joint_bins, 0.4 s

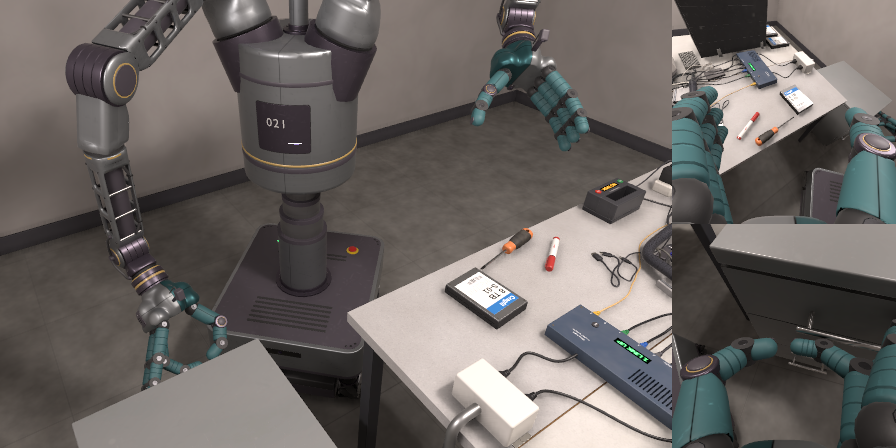R joints 14 99 -24 79 -69 -55 88, 627 -84 22, 38 67 -64, 87 -49 0, 19, tips 0 -25 208, 37 164 207, 0 22 211, -37 161 210. L joints 84 27 -26 137 84 77 -83, 212 607 548, 87 9 -48, 19 -97 17, 202, tips 0 120 232, 37 -117 234, 0 -117 234, -37 -117 234. Torso joints 189. Camera 1416 382 1052, -81 -15 -57, -19 98 1

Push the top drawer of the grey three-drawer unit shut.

130 125 127 135 128 125 123 47 128 120 128 128 124 131 128 137 128 128 128 128 128 128 128 128 128 128 128 255 128 128 128 128 128 128 128 128 128 128 128 128 128
